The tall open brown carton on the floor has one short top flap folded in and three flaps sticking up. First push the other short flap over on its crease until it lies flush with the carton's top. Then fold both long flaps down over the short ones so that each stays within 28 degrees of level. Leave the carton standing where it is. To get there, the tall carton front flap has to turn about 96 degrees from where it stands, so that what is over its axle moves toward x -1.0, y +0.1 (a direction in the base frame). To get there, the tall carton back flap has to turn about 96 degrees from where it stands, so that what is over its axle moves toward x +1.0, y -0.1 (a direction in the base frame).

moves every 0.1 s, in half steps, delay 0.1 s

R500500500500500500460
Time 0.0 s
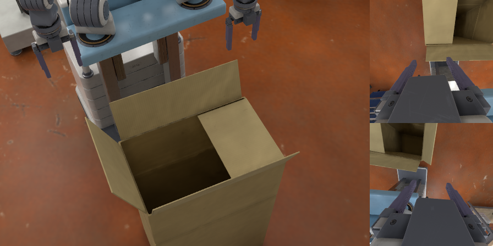C555 R407730458500600500411500454080e415651529 L534754504500600500411500454080e503652558

R501512489500500500460
R502532472501500498460
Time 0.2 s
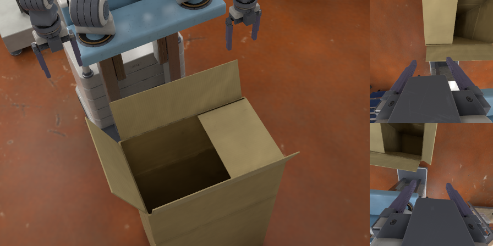C555 R407730458500600500411500454080e415651529 L534754504500600500411500454080e503652558

R504560451
R507582431503498497500
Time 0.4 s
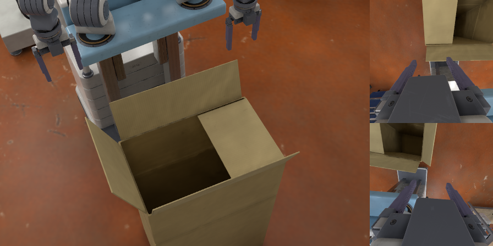C555 R408733455501600501411501454080e415651527 L534754504500600500411500454080e503652558

R509596422503498497500
R509604418503498495460
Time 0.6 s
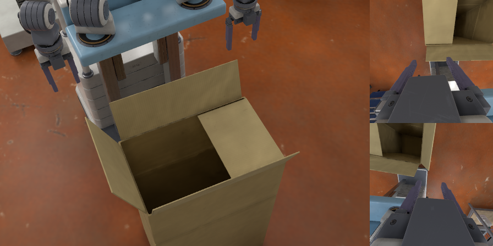C555 R408740449501600502411502454041e414652519 L534754504500600500411500454080e503652558

R509606418501498496460
R509608418501498496500
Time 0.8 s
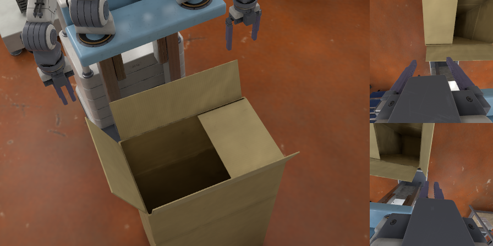C555 R409749442503600503412504454000e413653509 L534754504500600500411500454080e503652558

R512608419501498496500
R514610421503498495500
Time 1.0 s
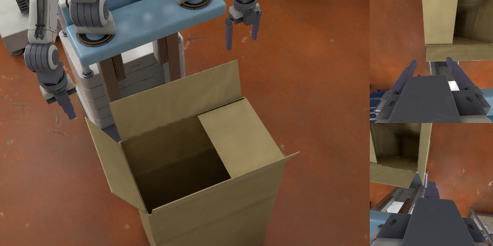C555 R410758435504600504412505453000e413656498 L534754504500600500411500454080e503652558

R519610424
R524612426501498498500
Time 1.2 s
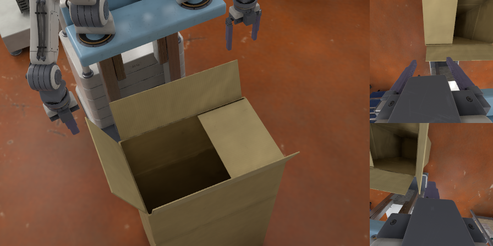C555 R411767429505600505412507453000e412661488 L534754504500600500411500454080e503652558

R529612429501498496500
R535612434503498495500
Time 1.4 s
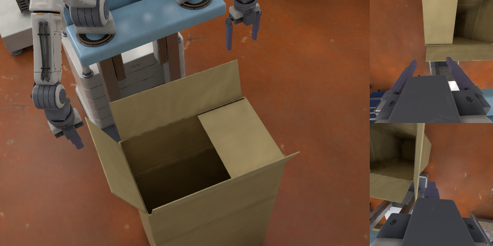C555 R413777422506600506413508452000e412667478 L534754504500600500411500454080e503652558

R536602444503498495500
R537586456
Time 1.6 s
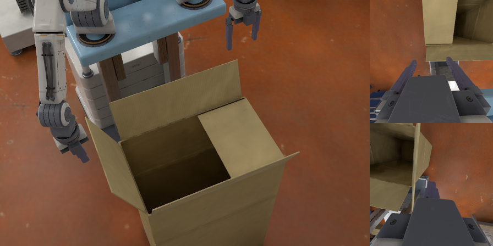C555 R416787417508599508413510452000e413674470 L534754504500600500411500454080e503652558

R527558471
R516530485
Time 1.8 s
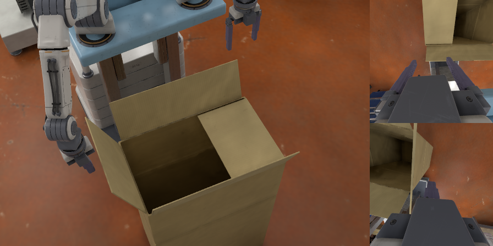C555 R419794413508599508413511451000e414680463 L534754504500600500411500454080e503652558

hold
hold
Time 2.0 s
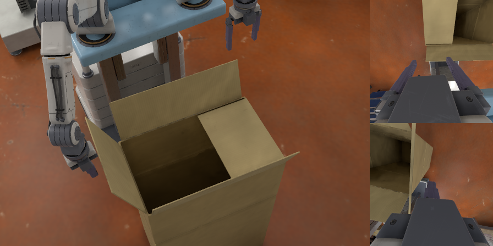C555 R420796412508599508413511451000e415683461 L534754504500600500411500454080e503652558

hold
R503498503
R519492509
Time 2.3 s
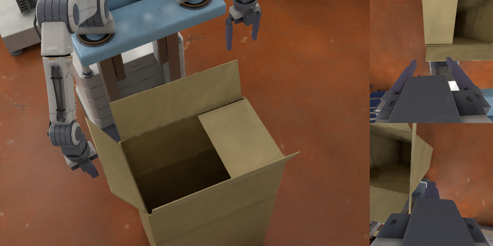C555 R421796412508599508413511451000e415683461 L534754504500600500411500454080e503652558

R543482519
R571472529502498499500
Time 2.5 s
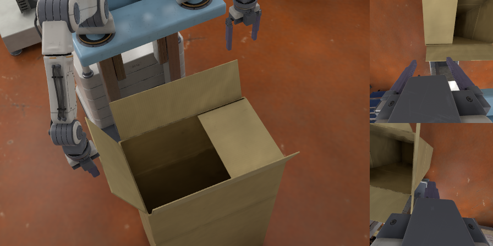C555 R422796413508599508413511451000e415683461 L534754504500600500411500454080e503652558

R593464540
R607470546502498501500
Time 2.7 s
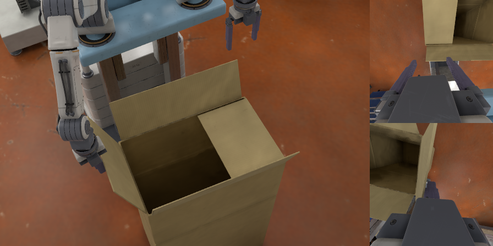C555 R429793415508599508414511451000e418680463 L534754504500600500411500454080e503652558

R616480549502498501500
R619496551502498501500
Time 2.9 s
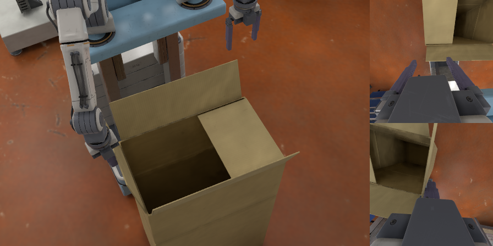C555 R438790419508599508414511451000e423678466 L534754504500600500411500454080e503652558

R617510551504498501500
R615526550
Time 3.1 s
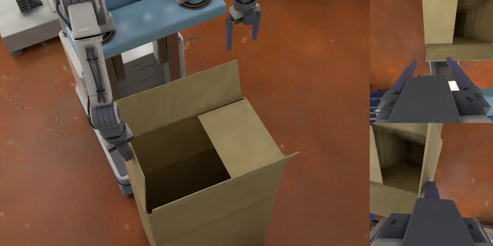C555 R448790423507599509414511450000e429676468 L534754504500600500411500454080e503652558

R610542547504496499500
R605558544
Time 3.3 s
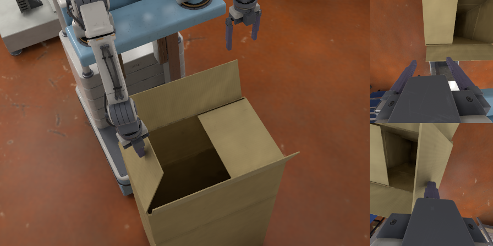C555 R458793428507599510414511450000e434677469 L534754504500600500411500454080e503652558

R598570542502496499500
R588584539502498501500
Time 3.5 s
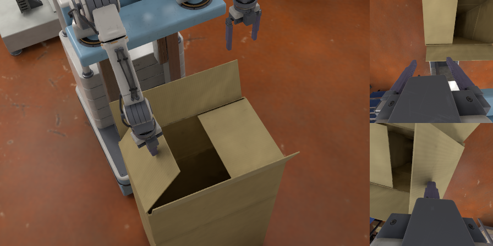C555 R467798431507599511415512449000e440679469 L534754504500600500411500454080e503652558

R578596533504498501500
R566606527
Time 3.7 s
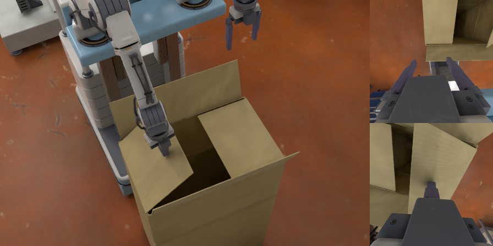C555 R474805435506599512415511448000e446684468 L534754504500600500411500454080e503652558

R552610522502498499500
R539606518502498499500
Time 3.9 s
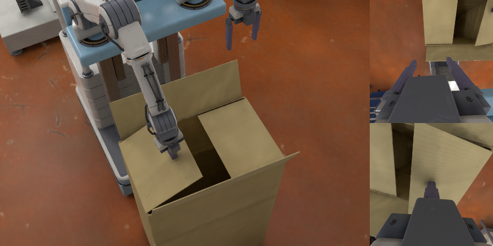C555 R480814437506599513415512448000e452691466 L534754504500600500411500454080e503652558

R526596511502498499500
R514576506
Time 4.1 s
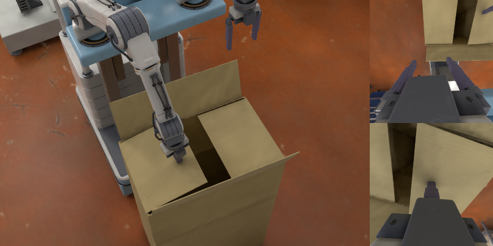C555 R483823438506599514416512448000e456698464 L534754504500600500411500454080e503652558

R507554504
R502532501
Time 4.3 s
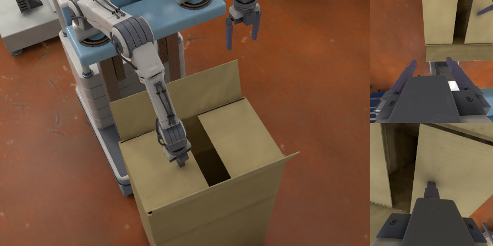C555 R484830439505599515416512447000e458704462 L534754504500600500411500454080e503652558

R502518499500500500500
hold
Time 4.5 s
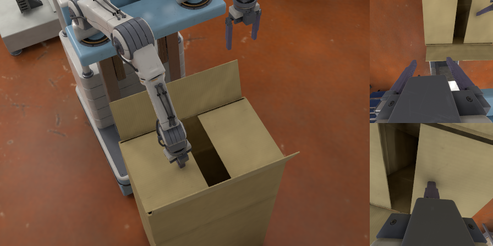C555 R484831439506599514416512447000e459706462 L534753504500600500411500454080e503652558

hold
hold
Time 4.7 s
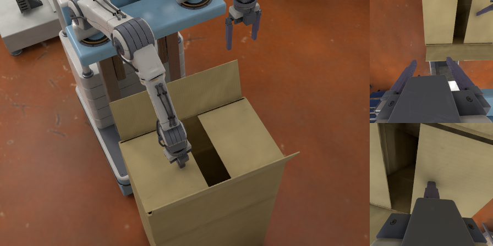C555 R484831439505599515416512447000e459706462 L534754504500600500411500454080e503652558

R510496485498498499500 L485512504504504499460
R518472468494498495500 L467526510506508498460
R528438446490498493500 L445542518510512499460
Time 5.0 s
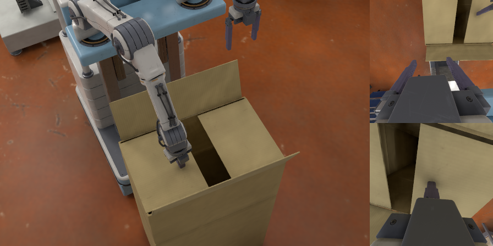C555 R484830438505599515416512447000e459706462 L533754504500600500411500455068e503652558

R530408433487498491500 L431548526512514499460
R534392423485498492500 L422556533515516500500
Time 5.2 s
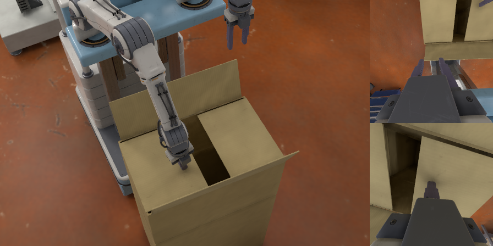C555 R487827434507599512417512446000e458704462 L529757505501600503409502458032e502652558

R533390422485498492500 L420560534515516500500
R535390421485498492500 L421564536515516500500
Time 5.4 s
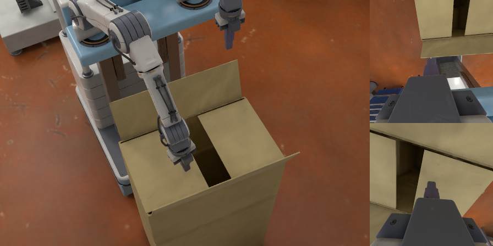C555 R490818428509599508417512445000e457700463 L523762508501600507408504462000e501652557

R535392419483498490500 L423566535515516500500
R536396415483498490500 L427570534515516500500
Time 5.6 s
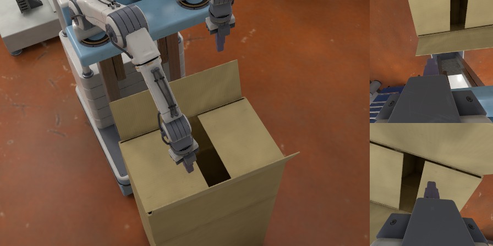C555 R493808421512599503418512444000e455696465 L516767511502599512406506467000e501653554

R538402410483498492500 L432574530515516502500
R542414402485498492500 L436580529515516502500
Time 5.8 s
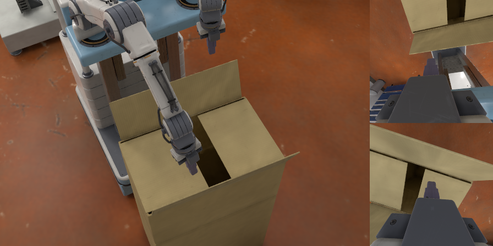C555 R496799414515599498419511443000e454694465 L510773514503599516404508472000e500654549

R547432397485498492500 L441584528515516502500
R547476397485498490500 L447588526515516502500
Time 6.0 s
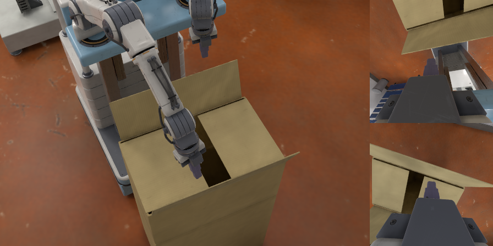C555 R499791406517598494419510442000e454694465 L504780516504598520403509477000e499656542

R547524403483498490500 L454592522515516502500
R539576426483498490500 L461596518516516504500
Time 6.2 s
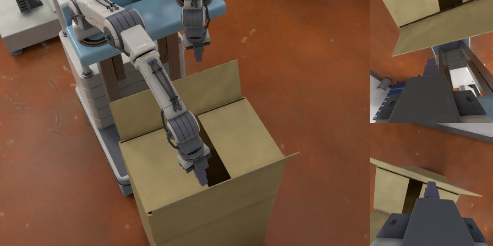C555 R503787397519598490420510441000e455700462 L499787518505597525402510482000e497659533

R530604447483498490500 L469598515514516504500
R521608471483498492500 L481586512512514505500
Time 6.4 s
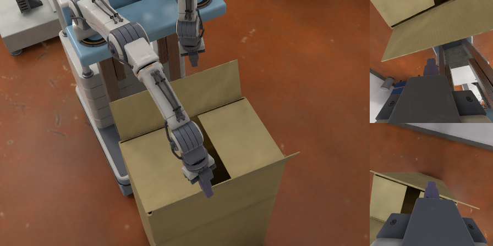C555 R507792390522597486420509440000e456709459 L496796520506595529401510487000e494665523

R513592486486498494500 L488570508509510504500
R507558496 L495544504507506502500
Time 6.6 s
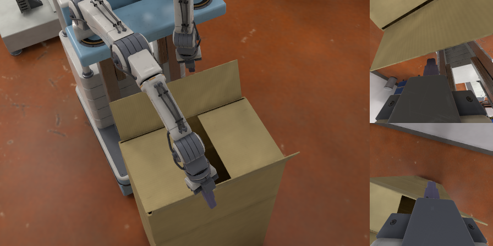C555 R509802387524595481421508439000e457716457 L493804521506594533401509492000e491671514

hold
L500506500500502500500
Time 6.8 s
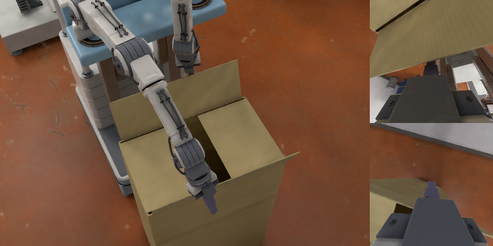C555 R510808386526594478421507439000e458719457 L493808522506593535401508494000e490676509

L500500500
hold
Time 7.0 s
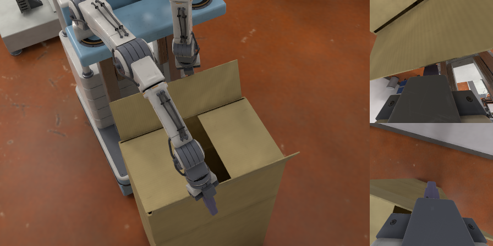C555 R510809386526594478421507439000e458719457 L493809522506593535400508495000e490677509

hold
R492490521 L510490476
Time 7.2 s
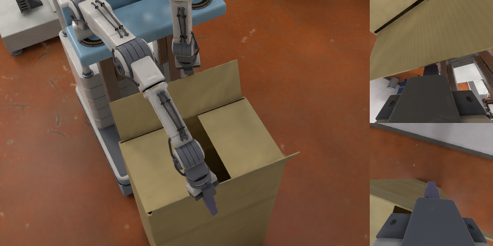C555 R510809386526594478421507439000e458719457 L493809522506593535400508495000e490677509

R480478547502500501500 L520478453
R469464578506500505500 L531464422496498499500
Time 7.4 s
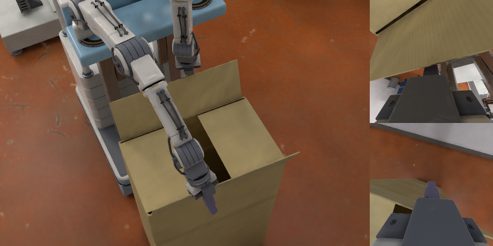C555 R509809388526594478421507439000e458718457 L494808520506593535400508495000e490677509

R458456598509500508500 L540458403491498498500
R451464612513498509500 L549464388487498500500
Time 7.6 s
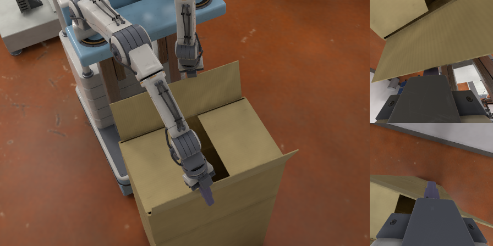C555 R506805394525595479421507439000e457709459 L496805513506594534400508495000e493675510

R447476620514498511500 L551476383487500498500
R447500624516498512500 L553498380485500498500
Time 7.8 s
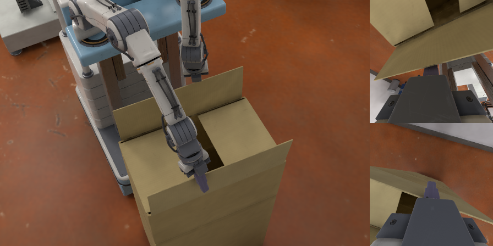C555 R502802404523596482421507439000e456699463 L500802503506595530401508494000e496674512

R448520623518498513500 L551520381485500498500
R453544616519498515500 L548544386483498499500
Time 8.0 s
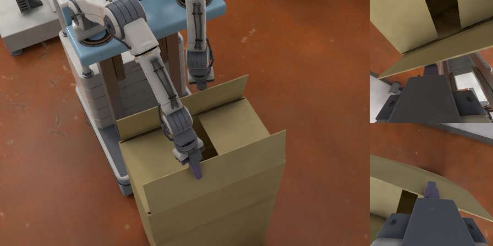C555 R498802414519597486421507439000e455692467 L505802493506596527401508493000e499675510

R456562605519498515500 L544562395480498497500
R461574588518498513500 L537574414480498497500
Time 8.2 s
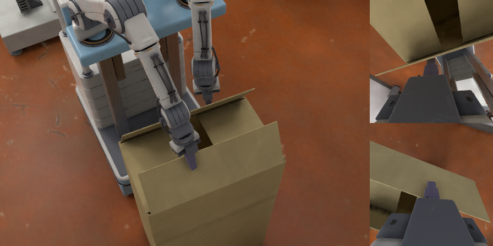C555 R494806424515598492421507439000e455689469 L509806483506597522401508492000e501679506

R470578569518500511500 L530578431483500499500
R480570547513500509500 L520568453487500500500
